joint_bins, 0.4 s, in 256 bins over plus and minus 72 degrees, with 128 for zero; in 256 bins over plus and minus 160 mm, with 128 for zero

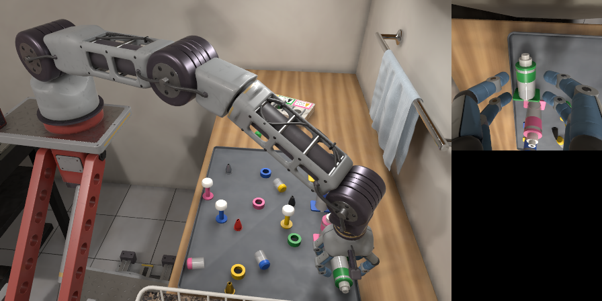R joints 112 78 39 14 62 143, -66 -742 68, 19 -10 -98, -13 98 -13, 51, tips 18 -33 146, 18 33 146, -18 33 147, -18 -33 147. Torso joints 562. Base. Camera -582 -596 739, 78 17 -60, 20 -98 -1

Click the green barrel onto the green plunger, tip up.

128 129 127 128 128 128 103 128 128 128 128 128 128 128 128 128 128 128 128 128 128 128 128
